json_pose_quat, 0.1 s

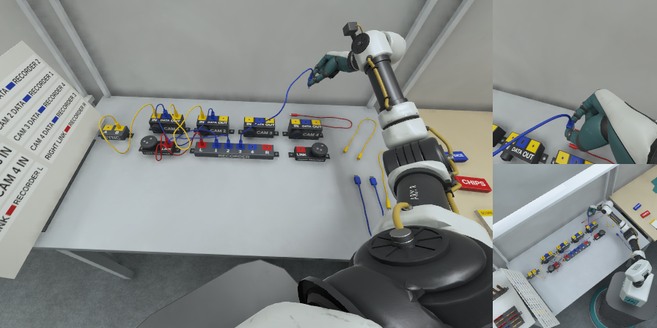R 561 -565 1001, 29 51 -81, 86 -51 -1, 4, tips 17 34 124, 16 59 126, 7 46 62, -10 43 56, -22 42 51. Base. Head -29 50. Camera 89 -43 1403, 52 -31 -80, -48 -88 3
{"arm": {"position": [0.561, -0.565, 1.001], "rotation": [0.158, -0.827, -0.470, -0.264], "gripper": 0.004, "thumb": [0.017, 0.034, 0.124], "index": [0.016, 0.059, 0.126], "middle": [0.007, 0.046, 0.062], "ring": [-0.010, 0.043, 0.056], "little": [-0.022, 0.042, 0.051]}, "base": [0.000, 0.000, 0.000], "head": [-0.499, 0.867]}

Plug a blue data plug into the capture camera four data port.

{"arm": {"position": [0.541, -0.570, 0.943], "rotation": [0.157, -0.828, -0.470, -0.264], "gripper": 0.000, "thumb": [0.019, 0.056, 0.115], "index": [0.020, 0.036, 0.116], "middle": [0.007, 0.045, 0.063], "ring": [-0.010, 0.043, 0.055], "little": [-0.021, 0.042, 0.051]}}
